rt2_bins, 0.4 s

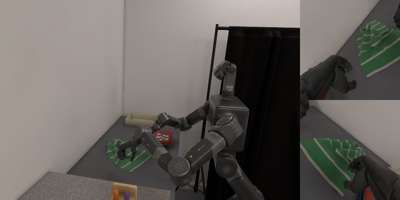R 465 -106 86, 0 0 -100, 100 -10 0, 35, tips 15 22 124, 21 72 126, 4 71 125, -13 72 122, -28 74 109. L 533 151 108, 0 0 -100, -93 38 0, 35, tips 15 -22 124, 21 -71 125, 4 -72 125, -12 -72 121, -28 -74 109. Base. Camera 258 1221 760, 15 -96 -26, -98 -17 6

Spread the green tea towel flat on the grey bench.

0 120 116 123 127 128 121 163 128 128 128 128 128 128 128 128 128 128 128 128 128 128 128 130 108 109 128 129 124 164 128 128 128 128 128 128 128 128 128 128 128 128 128 128 128 128 128 128
